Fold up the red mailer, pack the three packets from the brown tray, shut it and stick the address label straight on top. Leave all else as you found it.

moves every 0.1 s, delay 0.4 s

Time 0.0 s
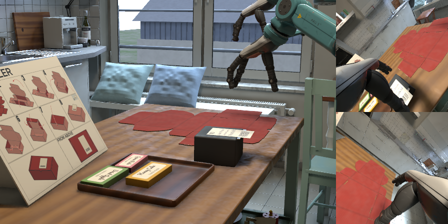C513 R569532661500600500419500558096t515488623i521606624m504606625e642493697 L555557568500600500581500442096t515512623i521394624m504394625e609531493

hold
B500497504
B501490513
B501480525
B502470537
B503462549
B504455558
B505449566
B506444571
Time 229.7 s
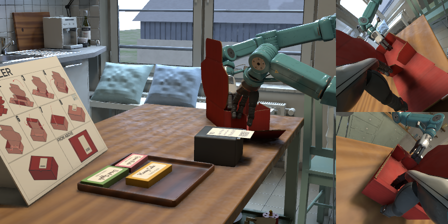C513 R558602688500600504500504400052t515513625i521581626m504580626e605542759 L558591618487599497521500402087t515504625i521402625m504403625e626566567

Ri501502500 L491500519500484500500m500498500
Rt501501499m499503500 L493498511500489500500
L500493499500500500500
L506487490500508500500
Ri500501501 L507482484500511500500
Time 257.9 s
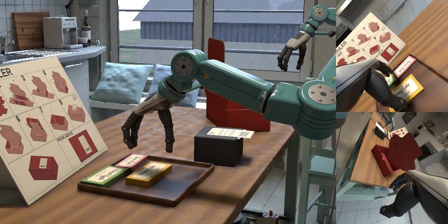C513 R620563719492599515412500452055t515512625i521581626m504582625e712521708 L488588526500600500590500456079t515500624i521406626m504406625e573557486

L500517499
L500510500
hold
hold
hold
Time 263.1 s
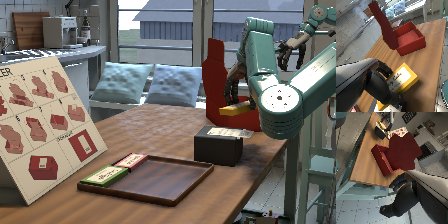C513 R620563719492599515412500452055t515512625i521581626m504582625e712521708 L556573587518598490550482415053t515486624i522419625m504418625e554560512

L516501551508509507500e498503546
L504502551510507507500
L493502550510506506500
L487503548510505505500
L484503548508505504500
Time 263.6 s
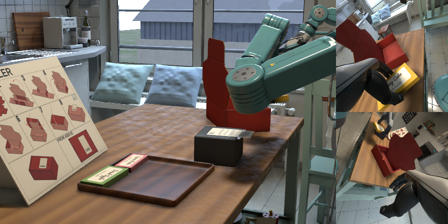C513 R620563719492599515412500452055t515512625i521581626m504582625e712521708 L574573610510598486535483408053t515486624i522419625m504418625e546554539

L483503548504505502500
L482503548502504501500
L482504548501504500500
L481504548501504500500
L481503548502505500500
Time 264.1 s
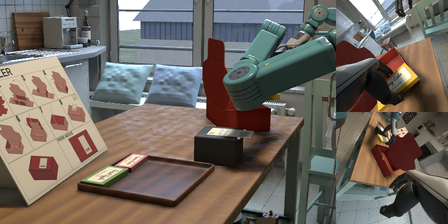C513 R620563719492599515412500452055t515512625i521581626m504582625e712521708 L570575637500600499526499403053t515487624i522419625m504418625e548555554

L485502537502504500500
L492501518
hold
hold
L499500500
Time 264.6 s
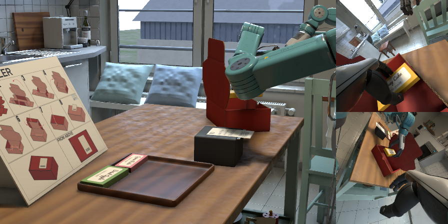C513 R620563719492599515412500452055t515512625i521581626m504582625e712521708 L561577662500600499518499402053t515487624i522419625m504418625e552550571

L499505501
L497515500
L497523499
L498527499
L500528500
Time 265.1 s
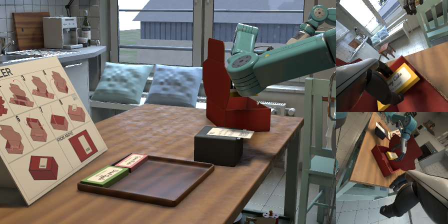C513 R620563719492599515412500452055t515512625i521581626m504582625e712521708 L560577664500600500517500402053t515487624i522419625m504418625e552551572

L500528500
L499527500
L500526500
L500522500e503507497
L500517500
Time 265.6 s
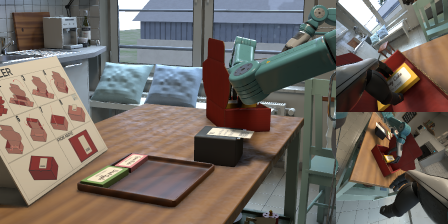C513 R620563719492599515412500452055t515512625i521581626m504582625e712521708 L559590664501600500517500402053t515487624i522419625m504418625e555558570

L500511500
hold
hold
L500502500t501485498i499509499m500505499
Lt500495500i500503500m500502500
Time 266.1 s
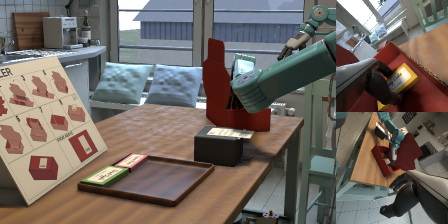C513 R620563719492599515412500452055t515512625i521581626m504582625e712521708 L559602664501600500517500402053t515487624i522419625m504418625e557562568

Lt500501500i500499500m500499500
Lt500501500i500499500
Lt500501500i500498500m500498500
Lt500502500i500498500m500497500
Lt500506500i500495500m500493500
Lt501510500i500492500m500489500
Lt501511500i500494500m500489500
Lt501506500m500491500
Lt500501500
L500500500t500498500
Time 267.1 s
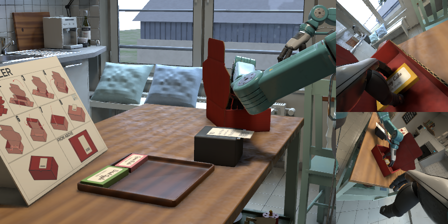C513 R620563719492599515412500452055t515512625i521581626m504582625e712521708 L559602664500600500517500402063t515492624i521414625m504414625e557562568

L500498500m500499501
L500488500
L500475501m500503500
L502461501m500505500
L504454499
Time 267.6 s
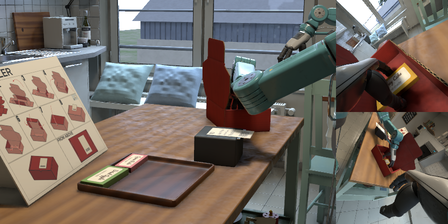C513 R620563719492599515412500452055t515512625i521581626m504582625e712521708 L559603664500600500517500402077t515499624i521409625m504404625e557562568

L507453491500499500500
L510459480500498500500m500501500
L513474464499496500500
L516488452499495500500e488502467
L518496446499495500500
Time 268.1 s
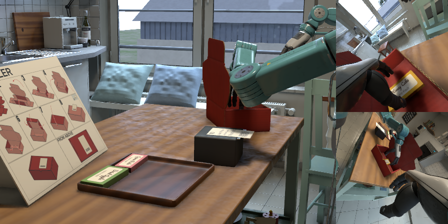C513 R620563719492599515412500452055t515512625i521581626m504582625e712521708 L560585664500600500518500402074t516498624i521409625m504408626e553554570

L519497446499495499500
L519497447497495498500
L518497446495495497500
L513497446493494495500
L507498445490494493500
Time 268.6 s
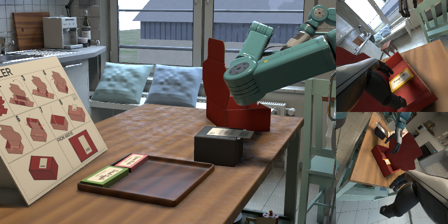C513 R620563719492599515412500452055t515512625i521581626m504582625e712521708 L568575642500600501525501403074t516498624i521409625m504409625e547555554

L495498447490493491500
L483499449492492491500
L471500453496491493500
L462500457501491497500
L458501460504491503500
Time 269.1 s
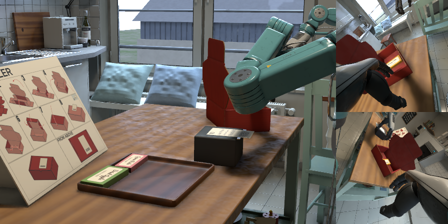C513 R620563719492599515412500452055t515512625i521581626m504582625e712521708 L574573613507599491535489407074t516498624i521409625m504409626e546555536

L457501461506491507500
L458501462506491510500
L457501463505491511500
L457501464503491508500
L456500464501491505500
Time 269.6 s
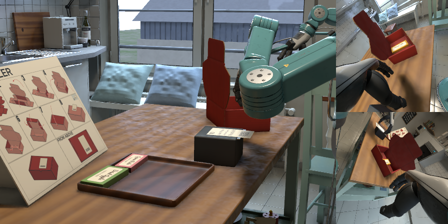C513 R620563719492599515412500452055t515512625i521581626m504582625e712521708 L556573590514599493549487414074t516498624i521409625m504409626e553550503

L456500464500492503500
L456501464500492501500
L456501464500491500500
L456501464500491500500
L457501465500491501500
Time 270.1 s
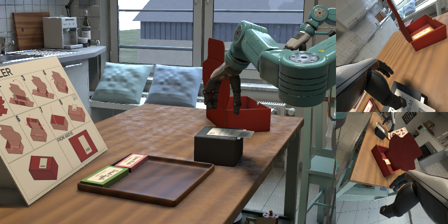C513 R620563719492599515412500452055t515512625i521581626m504582625e712521708 L532573571501600500563500422074t516498624i521409625m504409626e566537482

L457501464500491501500
L456501464499491500500
L456500464499491500500e493504506
L456501465500491501500
L456500465500491501500
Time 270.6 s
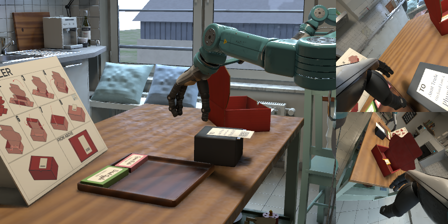C513 R620563719492599515412500452055t515512625i521581626m504582625e712521708 L509574553500600501574500433074t516498624i521409625m504409626e570532478

L456501465499492500500
L455501465499492501500
L455503465499491501500
L459507466500491501500
L470524476499494500500
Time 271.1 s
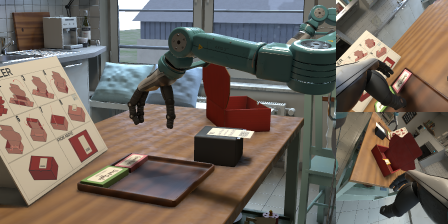C513 R620563719492599515412500452055t515512625i521581626m504582625e712521708 L485574534501600501584500446074t516498624i521409625m504409626e564536484

L481537486499496501500
L491529494499498501500
hold
hold
L500500501
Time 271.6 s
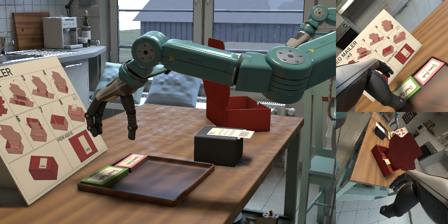C513 R620563719492599515412500452055t515512625i521581626m504582625e712521708 L465581519501600501590499457074t515498624i521409625m504409626e555542495

L500502501
L500512500
L500522499
L499523499
L499516500
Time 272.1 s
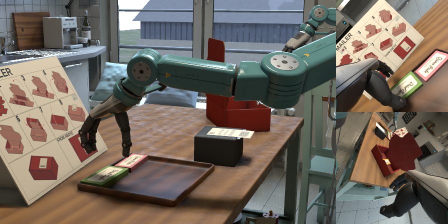C513 R620563719492599515412500452055t515512625i521581626m504582625e712521708 L464586518500600500591500458074t515498624i521409625m504409626e555543496

L500510500
L500507500
L500504500
hold
hold
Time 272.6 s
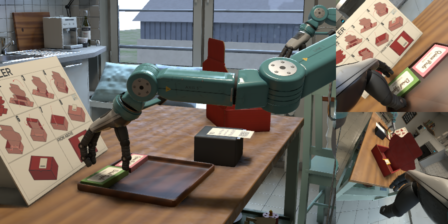C513 R620563719492599515412500452055t515512625i521581626m504582625e712521708 L464595517500600500591500458074t515498624i521409625m504409626e556546497

hold
L500505501
L500509501
L502508500
L505503498
L508502496
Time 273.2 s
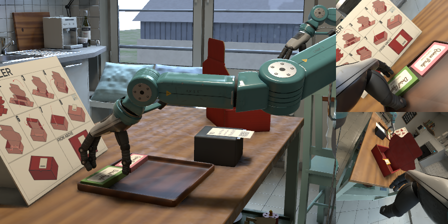C513 R620563719492599515412500452055t515512625i521581626m504582625e712521708 L464596517500600500591500458074t515498624i521409625m504409626e556547498

L509503495
L510504494m500502500
L510505495m500504500
L506507498
L500508501m500506500
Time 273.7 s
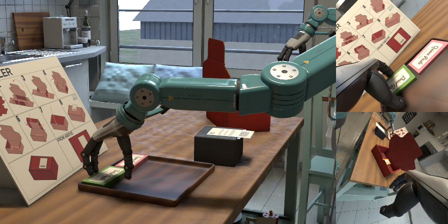C513 R620563719492599515412500452055t515512625i521581626m504582625e712521708 L466599517500600500591501458075t515498624i521409625m504406625e558548495

L499508501i500502500
Lm500505500
Lm500505501
hold
hold
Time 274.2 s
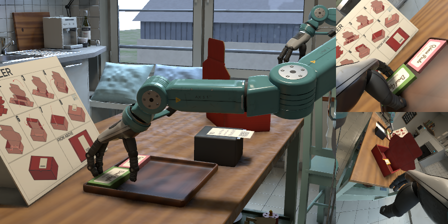C513 R620563719492599515412500452055t515512625i521581626m504582625e712521708 L467600516498600501591502458075t515498624i521409625m504408625e560548493

L501503500i499499501
L500498500
L499497500
hold
L500498500i501500499m501503500
Lm501502500
hold
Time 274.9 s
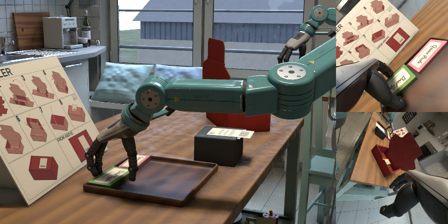C513 R620563719492599515412500452055t515512625i521581626m504582625e712521708 L467599516499600500591501458074t515498624i520409626m504410626e559548493

Lm500497500
hold
L501500500
L503501499
L504501498
L504500498
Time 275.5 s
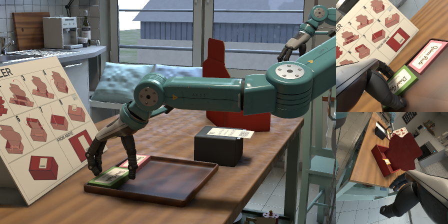C513 R620563719492599515412500452055t515512625i521581626m504582625e712521708 L467598516500600500591500458073t515498624i521409625m505411626e559547494

L504500499
L504500499
L504500498
L504500498
hold
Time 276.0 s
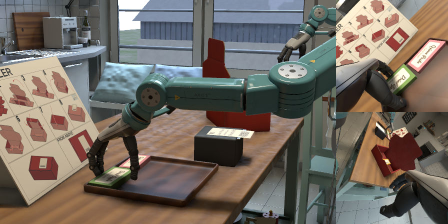C513 R620563719492599515412500452055t515512625i521581626m504582625e712521708 L469599515500600500591500458074t516498624i521409625m505409626e560547491

hold
hold
hold
hold
L500501500
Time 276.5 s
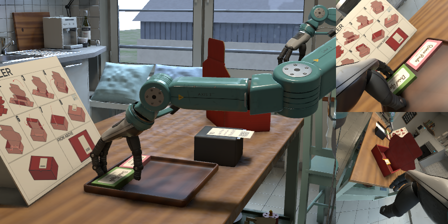C513 R620563719492599515412500452055t515512625i521581626m504582625e712521708 L470599514500600500591500458074t515498624i521409625m505409626e562547490

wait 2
L502501499m499500500
L504501498e503494494
L505502497e505494493
L505502497e504498495
L505503498
L504503499
L503503499
L501502499
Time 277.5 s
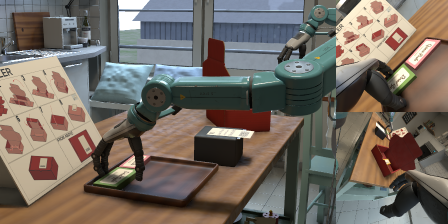C513 R620563719492599515412500452055t515512625i521581626m504582625e712521708 L472599514500600500591500458074t515498624i521409625m504409626e563545488

L499503500
L497503502
L496502502
hold
L499500500
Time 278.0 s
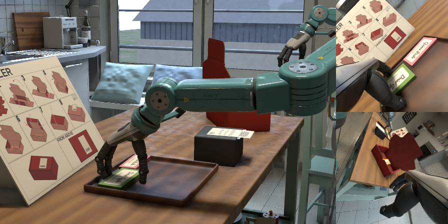C513 R620563719492599515412500452055t515512625i521581626m504582625e712521708 L473600513500600500591500458074t515498624i521409625m504409626e564545487

hold
hold
Lt500495500i500506500m500505500
hold
Lt500495500i500506500m500505500
Lt499496500i500506501m500505500
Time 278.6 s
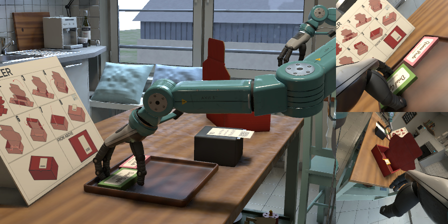C513 R620563719492599515412500452055t515512625i521581626m504582625e712521708 L472601513500600500591500458074t515498624i521409625m504409626e563546488

Lt499496500i500506501m500505500
Lt500496500i500505500m500505500
Lt500496500i500505500m500505500
Lt500501500i500500499m500505500
Lt500499500i500501500m500501500
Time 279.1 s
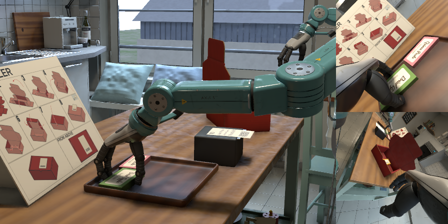C513 R620563719492599515412500452055t515512625i521581626m504582625e712521708 L472601513500600500591500458058t515491624i521418626m504417626e563546488

Lt501491499i500505499m500502499
Lt501483499i499510499m501504499
Lt501480498i499512499m501506499
Lm500506499
Lt501480497i500514498m500508498
hold
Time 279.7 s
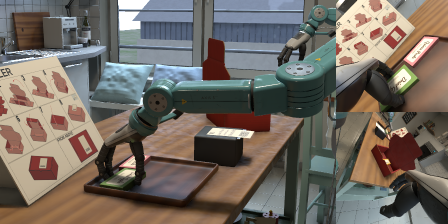C513 R620563719492599515412500452055t515512625i521581626m504582625e712521708 L472601513500600500591500458054t515490624i521421625m504421625e563546488

hold
L500487500
L500473500
L501458501
L503452503
L513454511500503500500
L524462522500505500500
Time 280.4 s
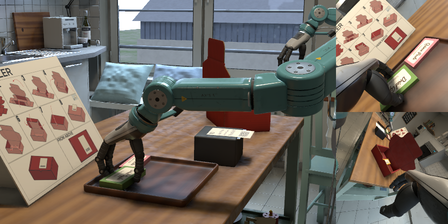C513 R620563719492599515412500452055t515512625i521581626m504582625e712521708 L472596513500600500591500458052t515489624i521422625m504421625e563544487

L534477531500507500500
L540490536500509499500
L542498539501509499500
L543499540501509499500
L543500540501509499500
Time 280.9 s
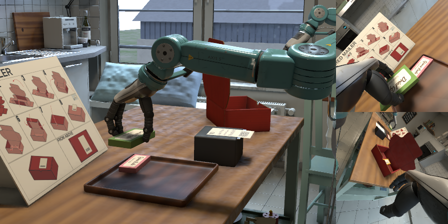C513 R620563719492599515412500452055t515512625i521581626m504582625e712521708 L481575522499600500588501453052t515488624i521422625m504421625e568534480

L543500540501510499500
L543500540501510499500
L543500539501509499500
L543500539500509499500
L542499539500509500500
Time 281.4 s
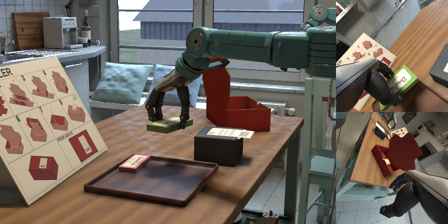C513 R620563719492599515412500452055t515512625i521581626m504582625e712521708 L504574542499600500579500439052t515488624i521422625m504421625e574525475

L542499539501509500500
L542499539501509499500e486525513
L542499540500509496500e479532521
L541499540499509493500e473536531
L540499540497510491500
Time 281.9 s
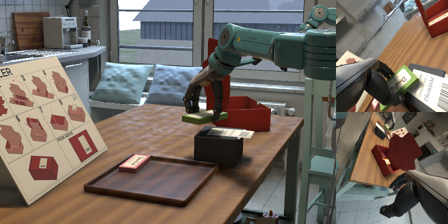C513 R620563719492599515412500452055t515512625i521581626m504582625e712521708 L527574562499600500568500427052t515489624i521422625m504421625e572530477

L540499539496510489500
L541499540494509490500
L541499540493509491500
L541499541494509495500
L540499542496509499500
